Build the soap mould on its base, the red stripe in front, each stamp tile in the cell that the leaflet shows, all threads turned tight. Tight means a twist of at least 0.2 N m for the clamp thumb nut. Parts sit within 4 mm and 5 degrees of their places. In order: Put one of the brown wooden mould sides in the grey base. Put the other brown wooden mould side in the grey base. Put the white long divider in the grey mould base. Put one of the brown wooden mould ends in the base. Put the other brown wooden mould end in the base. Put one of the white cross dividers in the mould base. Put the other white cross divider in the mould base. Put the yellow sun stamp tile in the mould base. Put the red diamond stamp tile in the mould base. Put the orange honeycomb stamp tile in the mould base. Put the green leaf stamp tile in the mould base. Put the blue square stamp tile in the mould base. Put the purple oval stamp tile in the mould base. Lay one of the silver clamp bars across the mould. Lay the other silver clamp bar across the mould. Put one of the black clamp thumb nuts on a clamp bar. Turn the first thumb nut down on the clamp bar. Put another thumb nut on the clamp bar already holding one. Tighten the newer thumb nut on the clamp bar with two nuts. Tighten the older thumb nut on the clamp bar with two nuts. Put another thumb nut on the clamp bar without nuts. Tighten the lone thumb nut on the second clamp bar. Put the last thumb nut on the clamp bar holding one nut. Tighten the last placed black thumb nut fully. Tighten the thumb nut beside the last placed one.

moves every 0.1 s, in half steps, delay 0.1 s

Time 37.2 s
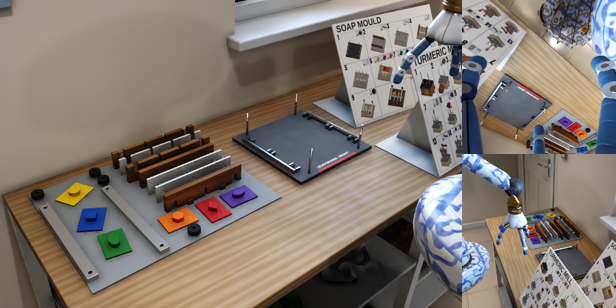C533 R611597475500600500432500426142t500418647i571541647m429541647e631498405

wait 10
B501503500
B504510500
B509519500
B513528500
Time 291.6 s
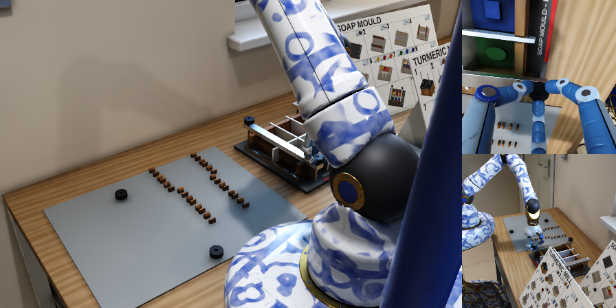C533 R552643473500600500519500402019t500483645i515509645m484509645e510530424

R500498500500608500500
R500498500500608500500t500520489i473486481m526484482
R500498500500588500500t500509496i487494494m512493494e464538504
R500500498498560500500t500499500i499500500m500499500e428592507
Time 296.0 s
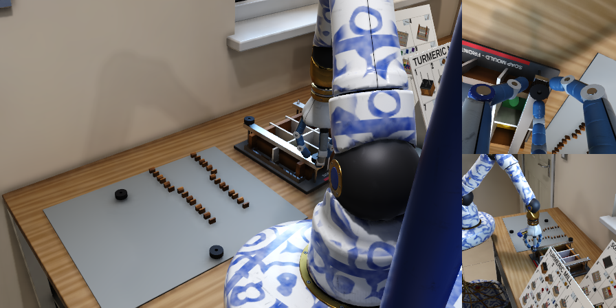C533 R552642473501600500412501452033t500475646i522512646m478512647e542517422

R500500498498392500500e556500496
R500500498498392500500e576504496
R502500500500396502500t500501500i499500500m501500500e588508495
R500500500500416502500t500505500i496498500m504498500e588514495
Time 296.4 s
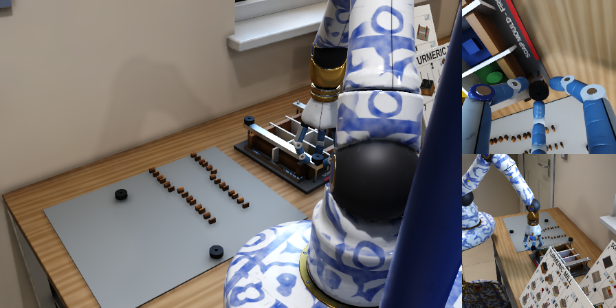C533 R552643473501600500483500402034t500475646i522512646m478512647e554517421

R500500500500442500500e580518496
R500498502502468500500t500505500i496497500m504497500
Rt500504500i496497500m504497500e524506498
R498500500500498502500t500505498i493496497m508496497
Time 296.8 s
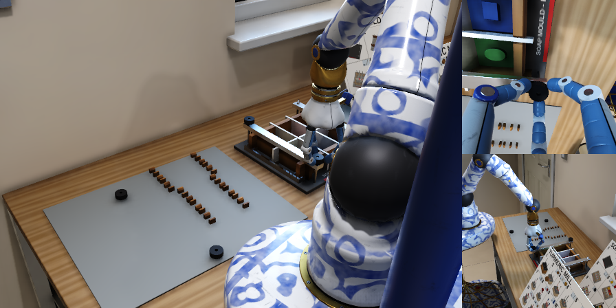C533 R552643473501600500529500404025t500480647i518510647m481511647e569520421

Rt500511494i485492491m515491491
Rt500515492i481489488m520488488
Rt500513493i483490490m518490489
R500498500500512500500t500514493i482490489m519489488
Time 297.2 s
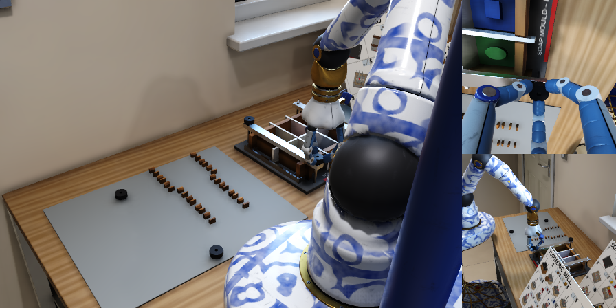C533 R552643473500600500530500404020t500482646i516509646m483509646e570520421

R500498500500528500500i481489489m520489488e510504499
R500498500500556500500t500515492i480489488m520488487e512504499
R500498500500584500500t500516492i479489487m520487487
R498500500500598500500t500517491i477488485m522485485
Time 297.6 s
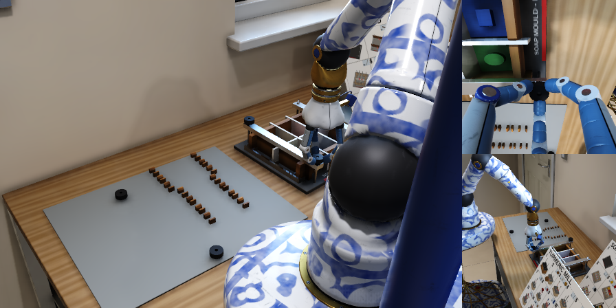C533 R552643473500600500516500401020t500482645i516508646m484510646e572521421

R500498500500604500500t500520489i474487482m524484482
R500498500500604500500i473487482
R500498500500604500500m525484482
R500498502500604500500t500521488i473487482m525483482
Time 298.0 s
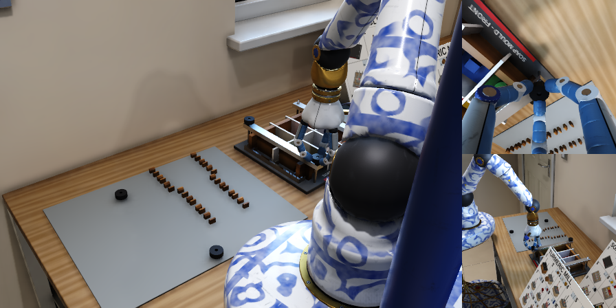C533 R552643473500600500439500420019t500483645i516508645m485510645e565519421

R500498502500604500500
R498498500500604500500
R498498500500604500500t500522488i471486480m526482481
R498498502500604500500t500526484i467484474m530480475
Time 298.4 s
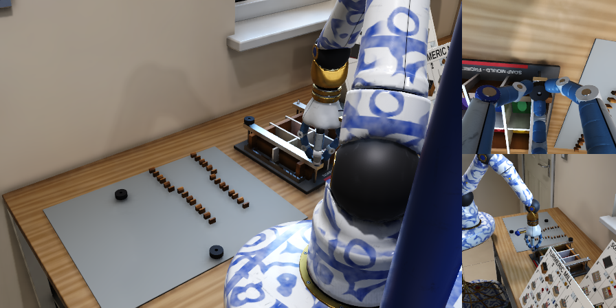C533 R552643473500600500403500475019t500483645i516508645m485510645e558518421

R500498502500604500500m531480475
R500498502500604500500
R500498502500604500500i467484474
R498498502500604500500
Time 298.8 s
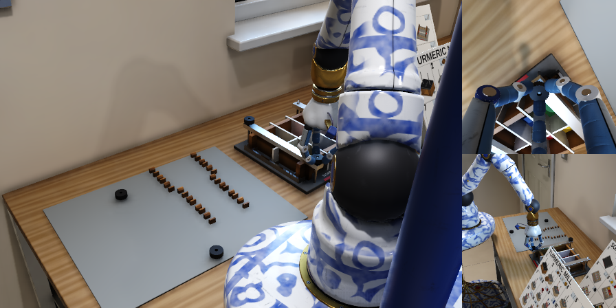C533 R552643473500600500417500556019t500483645i516508645m485510645e551517421

R500498502500604500500
R500498502500594500500
R500498502500580498500
R500498502500572498500
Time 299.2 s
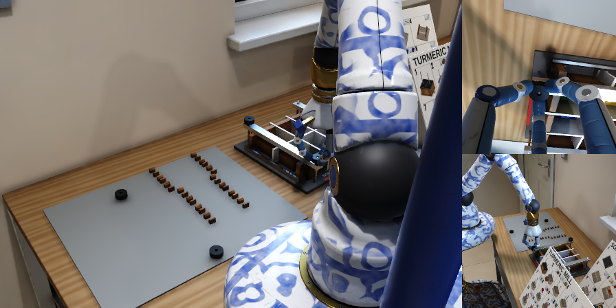C533 R552643473500600500477500597019t500483645i516508645m485509645e545517422

R500498502502568500500
R500498502502568500500
R500498502500568500500
R500498502500568500500
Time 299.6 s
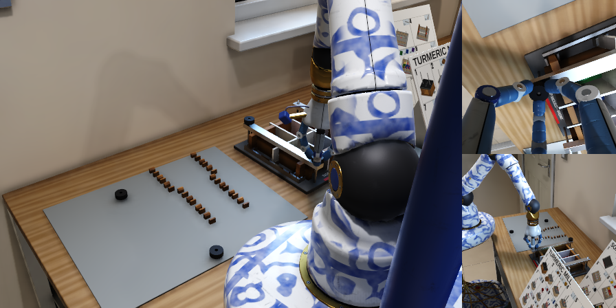C533 R552643473500600500528500596019t500483645i516508645m485509645e540518422

R500498502500568500500
R500498502500568500500
R500498502500568500500
R500498500502568500500
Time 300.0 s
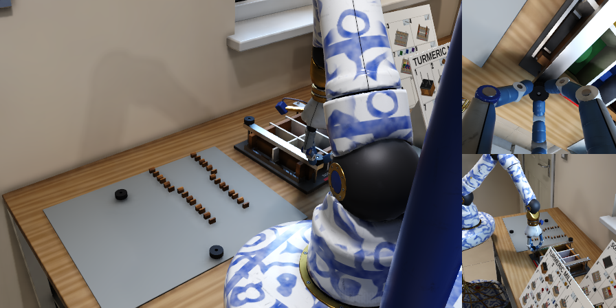C533 R552643473500600500570500571019t500483645i515508645m484509645e536519422

R500498500502568498500
R500498500500568498500i467484475m531479474
R500498502500568500500
R502498500500566500500
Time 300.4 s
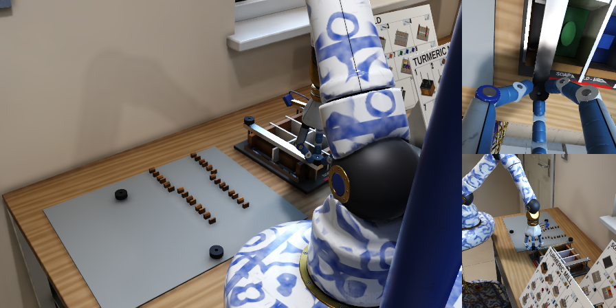C533 R552643473501600500594499534019t500483645i515508645m484509645e531520422

R500496500500566500500
R500496500500568500500
R500498500502568500500
R500498500502560498500
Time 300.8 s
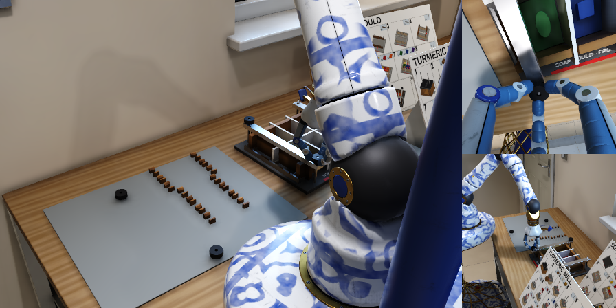C533 R552643473500600500599500486019t500483645i515509645m484509645e526521423

R500498500500548500500
R500498500500542500500
R500498500500540500500
R500500500500540500500
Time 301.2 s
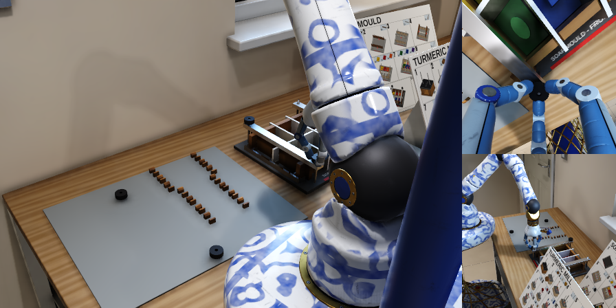C533 R552643473500600500583500445019t500483645i515509645m484509645e522523423

R500500500500540500500
R500500500500540500500
R500500500500540500500
R500500500500540500500
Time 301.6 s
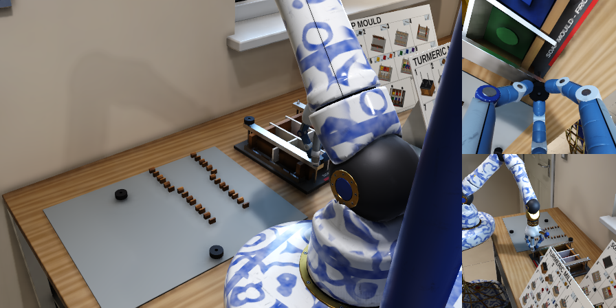C533 R552643473500600500567500425019t500483645i515508645m484509645e520524423

R500500500500540498500
R500500500500540498500
R500500500500540500500
R500500500500540500500
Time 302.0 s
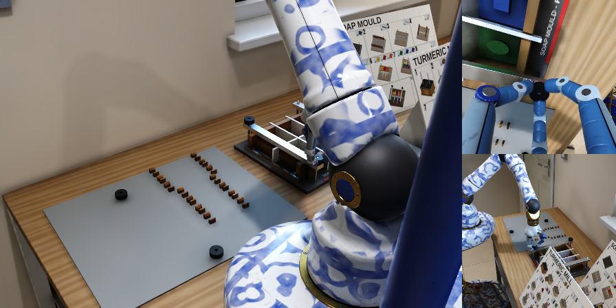C533 R552643473501600500543500410019t500483645i516507645m485510645e516526423

R500500500500540500500
R500500500500532500500i465486475m528476475
R502500500500522500500
R502500500500516500500t501526484i464488475
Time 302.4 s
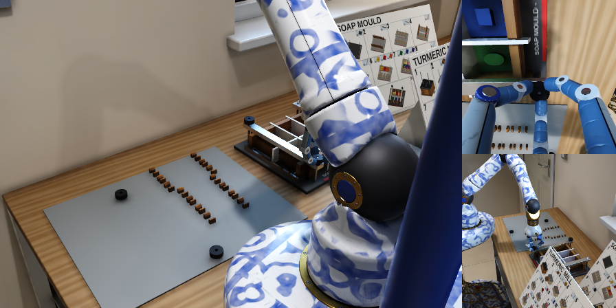C533 R552643473500600500516500401019t500483645i517506645m487512645e514528423

R502500500500514500500
R502500500500514500500t501526484i463489474m526474475
R500500500500514500500
R500500500500514500500
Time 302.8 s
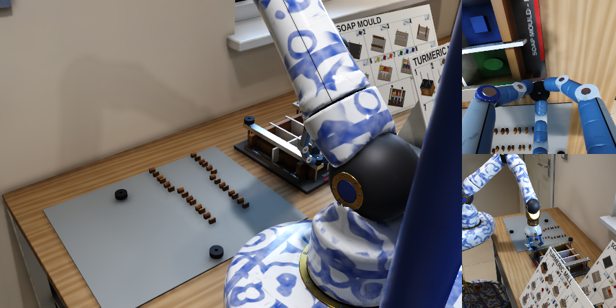C533 R552643473500600500505500400019t500483645i517506645m487512645e513528423

R500500500500516500500
R502500500500516500500t501526484i463490474m526473475
R502500500500514500500
R500500500500498500500
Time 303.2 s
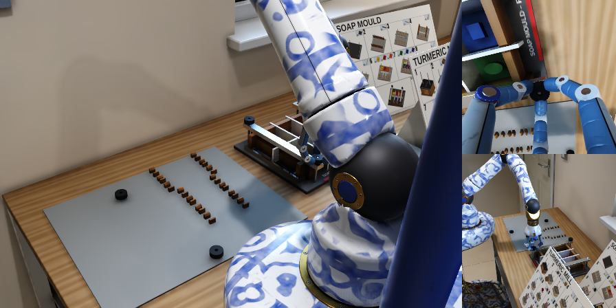C533 R552643473500600500494500400019t500483645i517506645m486511645e512529424

hold
Rt501526484i463490474m526472475
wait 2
Rt501521488i468489479m524478480
Rt500509496i487496494m509491494
Rt500499500i500500501m500500501
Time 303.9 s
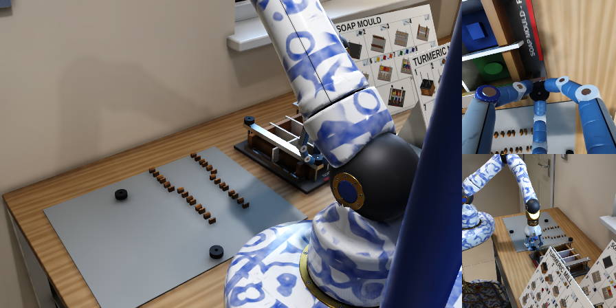C533 R552643473501600500495500400019t500483645i517507645m486510645e512529423

Rt500499500i500501500m499500500
Rt500498500i500501500m498500500
Ri501502499m498500499
R500500500t500498499i501502499m497500499
Rt500498500
